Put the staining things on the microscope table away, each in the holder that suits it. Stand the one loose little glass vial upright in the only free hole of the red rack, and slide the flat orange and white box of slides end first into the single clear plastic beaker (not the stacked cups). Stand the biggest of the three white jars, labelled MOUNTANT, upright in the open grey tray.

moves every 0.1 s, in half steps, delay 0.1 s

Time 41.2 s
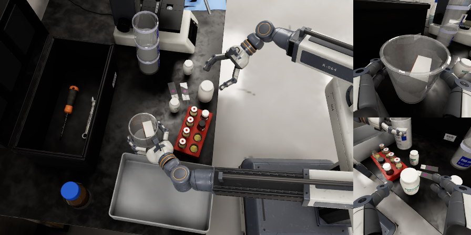C566 R544769413430558458448499586080t500451645i512548647m488548647e605726423 L478773359449535578584500555099t500562645i512446647m488447647e533744307

Lt500506501i500488500
Lt500503500
hold
Lt500499500
Lm500499500
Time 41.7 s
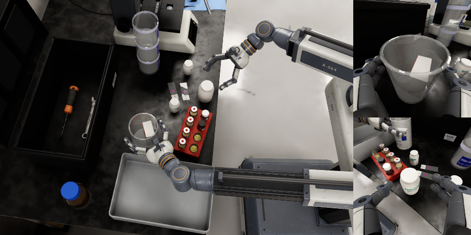C566 R544769413430558458448499586080t500451645i512548647m488548647e605726423 L478773359449536578584500555120t500570645i512432647m488433647e533744307

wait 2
L506486491
L511472482
L519454471
L524444465
L523434461499498498500
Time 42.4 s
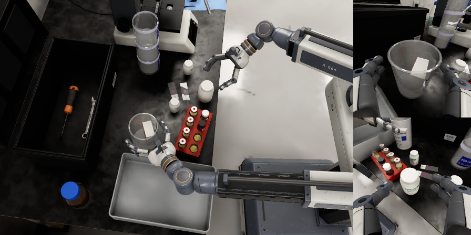C566 R544769413430558458448499586080t500451645i512548647m488548647e605726423 L480767354449536578584500555120t500569646i512432647m488432647e535740304

R502498499t500498500i500502500m500502500 L521430458495498496500
R496508495 L519420451491496494500
R491518491 L518410443489494491500
R486524488 L518404440487492489500
R482528486 L518402440485492489500
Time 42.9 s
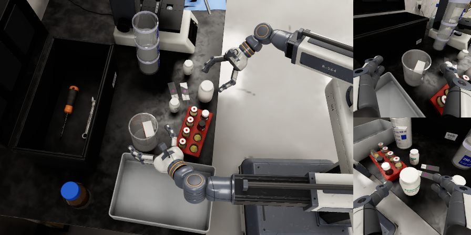C566 R543772412430558458448500586083t500449645i512550647m488549647e604728423 L485747342448544573581500558120t500569646i512432647m488432647e541721296

R481532484 L518404440485492489500
R482530486500500500500 L516404441487494489500
R485526486 L516412444487494489500
R487522489 L515420449489494491500
R494512495 L513440463491496494500
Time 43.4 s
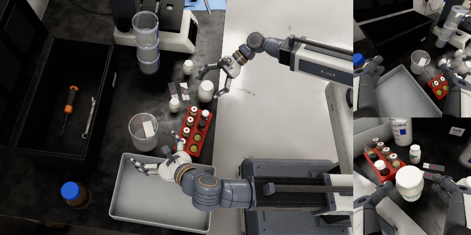C566 R538780409430558458448500586083t500449645i512550647m488550647e599735421 L489724326448558563577500563120t500569646i512432647m488432647e545694288

L508460477495496496500
L505480489
L502490496
hold
R502498499
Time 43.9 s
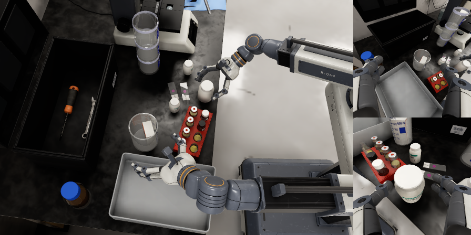C566 R537781409430558458448500586083t500449645i512550647m488550647e598736420 L491717322448561560576500565120t500569646i512432647m488432647e547684285

hold
hold
hold
L503498500
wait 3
Rt500510500i500492500m500492500
Rt500513500i500488500m500488500
Ri500488500m500488500 L502498499
Ri500488500m500489500
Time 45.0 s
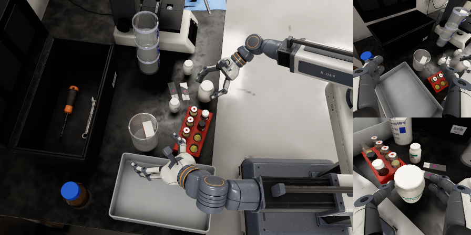C566 R537781408430558458448500586065t500459645i512542647m488541647e598736420 L491717322448561560576500565120t500569646i512432647m488432647e547684285

Rt500499500i500501500m500501500
Rt500507499i500496499m500495499
Rt500513498i500492499m500492499
Rt500515497i500489498m500489498
Rt500512498
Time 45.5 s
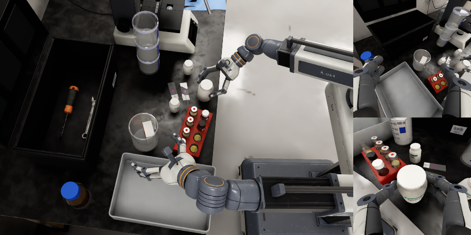C566 R537781408430558458448500586053t500465645i512535646m488534646e598736420 L491718322448561560576500565120t500569646i512432647m488432647e547685285

Rt500514497i500489498m500489498
Rt500514498
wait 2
R500482500
R499466498
R493444493499502498500
R485428486499506496500
R468426469500514490500
